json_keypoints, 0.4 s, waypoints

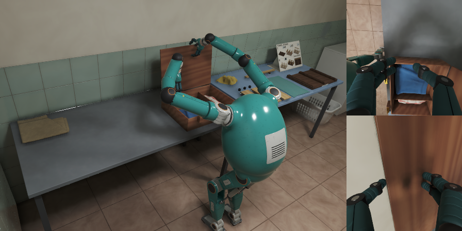R 760 -54 436, 79 0 -61, -61 0 -79, 75, tips 0 -47 145, 12 46 147, -12 45 147. L 427 319 303, -1 1 -100, 100 1 -1, 36, tips 0 27 145, 12 -26 147, -12 -26 146. Base. Camera -839 1221 1153, 68 -49 -55, -54 -84 8
{"right": {"points": [664.5, -53.0, 509.5, 788.6, -53.3, 474.0, 730.4, -53.7, 398.5], "thumb": [0.0, -47.0, 145.3], "index": [11.5, 45.9, 146.8], "middle": [-11.5, 45.1, 146.7]}, "left": {"points": [427.5, 317.7, 423.3, 454.6, 319.2, 303.1, 398.8, 318.6, 303.5], "thumb": [0.0, 27.1, 145.3], "index": [11.5, -25.6, 146.7], "middle": [-11.5, -26.0, 146.4]}, "base": [0.0, 0.0, 0.000]}

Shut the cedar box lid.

{"right": {"points": [664.5, -53.2, 495.0, 788.6, -53.4, 459.4, 730.5, -53.7, 384.0], "thumb": [0.0, -47.4, 145.3], "index": [11.5, 45.6, 146.8], "middle": [-11.5, 44.1, 146.7]}, "left": {"points": [427.2, 317.7, 423.2, 454.2, 319.3, 303.0, 398.7, 318.7, 303.4], "thumb": [0.0, 27.5, 145.1], "index": [11.5, -25.9, 146.7], "middle": [-11.5, -25.8, 146.4]}}
